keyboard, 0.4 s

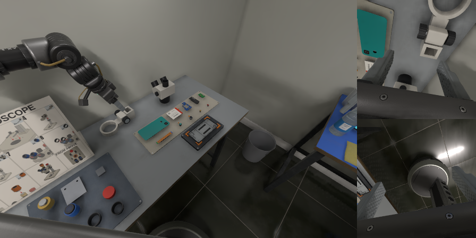R 447 254 211, 0 100 0, 55 0 -84, 110. L -282 463 500, 20 95 22, -75 0 67, 72. Base. Head 7 48. Camera 1424, 0 75 66, 100 0 0

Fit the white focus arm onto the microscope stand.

L> a4 f48 w49 k1 j1
